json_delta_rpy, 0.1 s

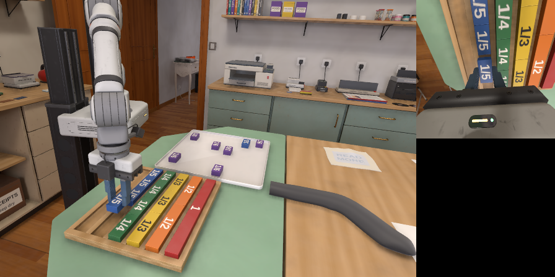R 317 -593 918, 0 1 -100, 97 -23 0, 29. Base. Camera 547 -1098 1295, -4 93 -37, 100 6 6

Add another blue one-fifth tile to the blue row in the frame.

{"arm": {"grip": 0.17}}
